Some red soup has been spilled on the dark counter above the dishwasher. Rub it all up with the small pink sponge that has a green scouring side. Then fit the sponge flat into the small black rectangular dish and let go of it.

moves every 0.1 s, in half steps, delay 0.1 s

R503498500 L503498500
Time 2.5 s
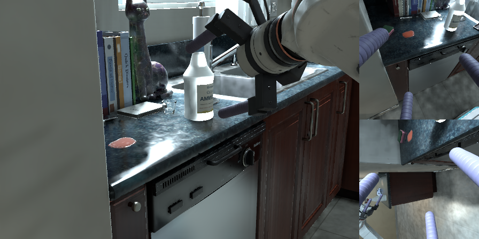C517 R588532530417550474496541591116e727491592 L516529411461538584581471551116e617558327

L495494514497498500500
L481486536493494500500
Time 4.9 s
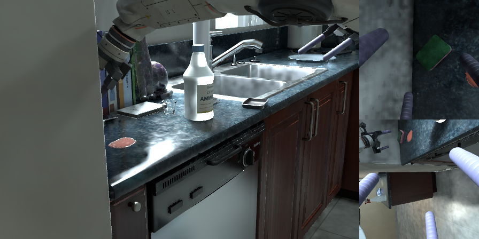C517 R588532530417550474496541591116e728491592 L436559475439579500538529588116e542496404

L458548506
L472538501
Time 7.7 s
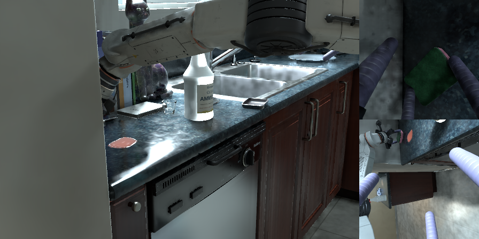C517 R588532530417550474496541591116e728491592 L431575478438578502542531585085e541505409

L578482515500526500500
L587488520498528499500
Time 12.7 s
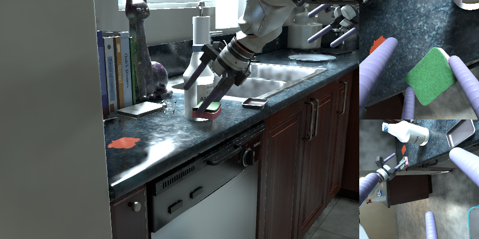C517 R608527571417549474496541591116e755518583 L514564506445578529575531558085e547486392

R565488577 L586498556
R561490569 L581500562498502499500
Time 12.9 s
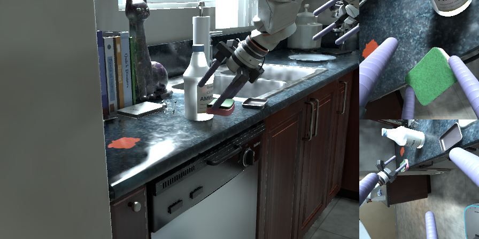C517 R615526580417549474496541591116e759524580 L523564512445579529576531558085e547484398

R556492559 L576498566500504500500
R546492546 L571498569501504498500
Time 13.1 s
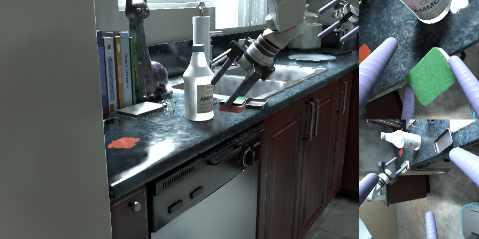C517 R623525590417549474496541591116e763530577 L534564522446579529576532557085e547481412

R534492532 L567498574501504498500
R517494515 L560498581
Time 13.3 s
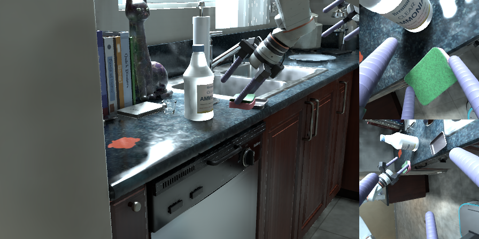C517 R627525593417549474496541591116e764531576 L540564528446579530577531556085e548481417

L554502585500502500500
L549502588500504500500
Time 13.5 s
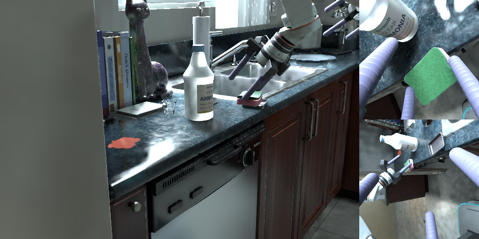C517 R628525594417550474496541591116e764532576 L547564540447579530577531555085e551480433

R500498497 L544502589
L537502592503504500500
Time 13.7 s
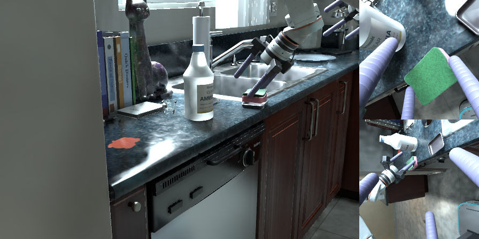C517 R628525594417550474496541591116e764532576 L552565550447579530578531554085e555481443

L531504592
L523506594
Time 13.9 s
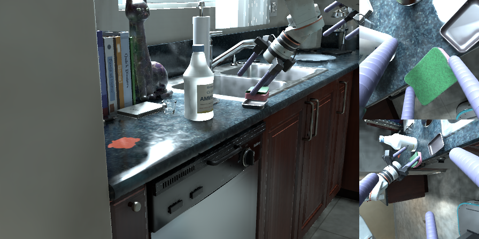C517 R628525594417550474496541591116e764532576 L556566561447579531578531554085e558483453

L516508593502502501500
L511512583
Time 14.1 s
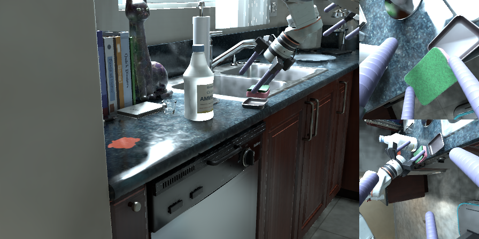C517 R628525594417550474496541591116e764532576 L558567572447579531579531554085e563487462

L505514568
L500516547
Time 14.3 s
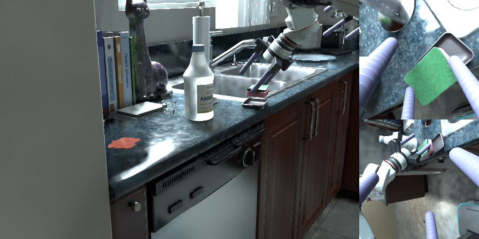C517 R628525595417550474496541591116e764531576 L558568578447579531579531553085e565489466

L499518529
L496512512
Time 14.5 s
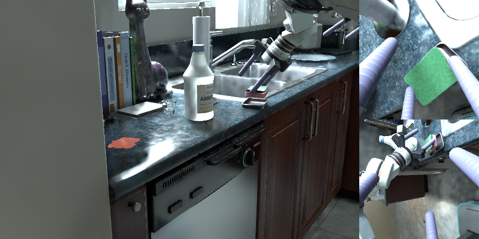C517 R628525594417550474496541591116e764531576 L559571584448579531579531553085e569493472

hold
hold
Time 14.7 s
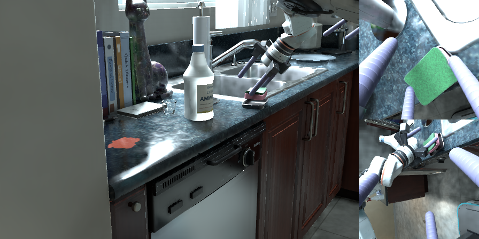C517 R628525594417550474496541591116e764532576 L558572584447579532579531553085e569494472

hold
hold
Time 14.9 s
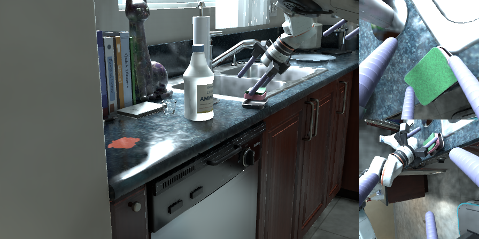C517 R628525594417550474496541591116e764532576 L558572584447579532579531553085e568494472

hold
R501496496
